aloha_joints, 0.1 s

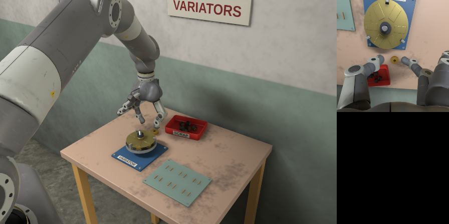R joints -34 62 9 65 -26 64 -83, 608 435 89, -1 0 -100, -32 95 0, 46, tips 0 -36 176, 30 124 158, 0 33 178, -30 125 157. Torso joints 878. Camera 127 -366 665, 50 70 -50, 80 -59 -3
[-0.586, 1.077, 0.152, 1.126, -0.460, 1.116, -1.453, 0.30, 0.000, -0.036, 0.176, 0.030, 0.124, 0.158, 0.000, 0.033, 0.178, -0.030, 0.125, 0.157, 0.878]

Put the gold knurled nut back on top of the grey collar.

[-0.616, 1.204, 0.105, 0.915, -0.444, 1.202, -1.327, 0.30, 0.000, -0.036, 0.175, 0.030, 0.125, 0.157, 0.000, 0.033, 0.178, -0.030, 0.125, 0.157, 0.879]
